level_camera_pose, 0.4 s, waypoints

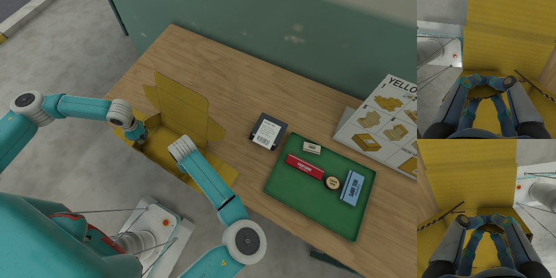R -96 771 198, 0 100 0, -99 0 -15, 2, tips 0 -8 122, 8 0 123, 0 7 123, -7 0 123. L -315 780 330, -2 100 0, -36 0 93, 2, tips 0 8 122, 8 0 123, 0 -7 123, -7 0 123. Base. Camera 1632, -3 92 38, 100 4 0
R476693300500600500401500485002t500500500i500500500m500500500r500500500 L421695333498600500464500593002t500500500i500500500m500500500r500500500 B500500500

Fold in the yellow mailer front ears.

R478693298500600500400500505000t500511493i481503488m501480487r519503487 L419695334498600499446500584000t500489494i482500489m499519487r519500488
